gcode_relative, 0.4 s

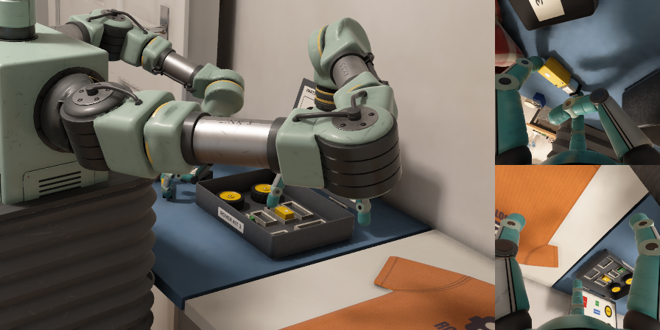R 359 -351 981, 0 0 -100, 0 100 0, 142, tips 0 -82 147, 71 41 147, -71 41 147. L 445 143 794, -34 22 -92, 63 -67 -39, 58, tips 0 -28 102, 52 -29 148, -21 -10 147. Base. Camera -532 -1134 1494, 63 68 -37, 75 -66 6

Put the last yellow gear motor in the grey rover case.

T2 G91 G1 X-0.4 Y0.0 Z11.0 A0.0 B0.0 C0.0 S43.4
T2 M100 (middle) 1.4 0.0 -0.5
